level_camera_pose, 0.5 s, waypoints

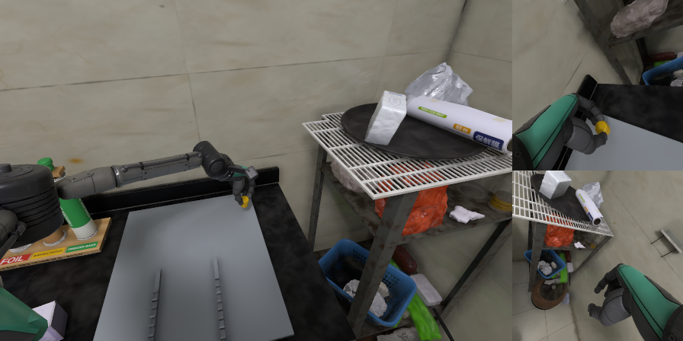R 425 229 105, 0 100 0, 55 0 84, 11, tips 14 28 124, 15 65 125, 7 44 74, -10 41 66, -22 39 60. L -54 489 576, 0 100 0, -48 0 -88, 19, tips 15 -30 124, 24 -63 126, 6 -64 125, -10 -41 58, -22 -40 53. Base. Head 25 30. Camera 1360, -2 56 83, 100 4 0
R606557276500600500555500584011t500500500i500500500m500500500r500500500l500500500 L486622394500600500452500412019t500500500i500500500m500500500r500500500l500500500 B500500500 E500500

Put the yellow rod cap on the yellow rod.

Rt499500500i500500501r500500499 L486622394500600500452500412004t500494498i498505499m500502499r500499498l500499498 B491506511
